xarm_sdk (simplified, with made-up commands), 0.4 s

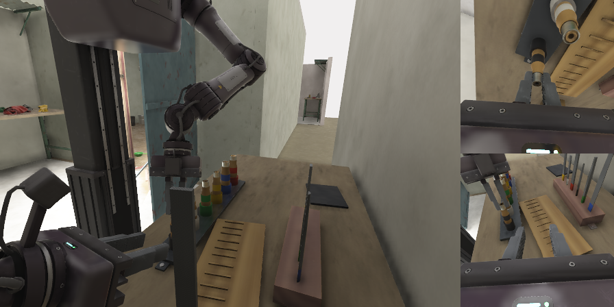R 305 -295 161, 16 91 -37, 98 -18 0, 38. L 231 -117 110, 14 -38 -92, 94 34 0, 15. Base. Camera 505 -512 379, -33 90 -28, 94 34 2
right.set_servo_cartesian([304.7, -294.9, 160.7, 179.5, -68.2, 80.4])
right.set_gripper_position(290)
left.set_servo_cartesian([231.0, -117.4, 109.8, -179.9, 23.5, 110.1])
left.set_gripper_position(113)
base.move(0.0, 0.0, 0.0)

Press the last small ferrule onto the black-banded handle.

right.set_servo_cartesian([304.8, -294.9, 160.6, 179.4, -68.2, 80.4])
right.set_gripper_position(178)
left.set_servo_cartesian([230.7, -116.6, 102.6, -180.0, 23.1, 110.1])
left.set_gripper_position(229)
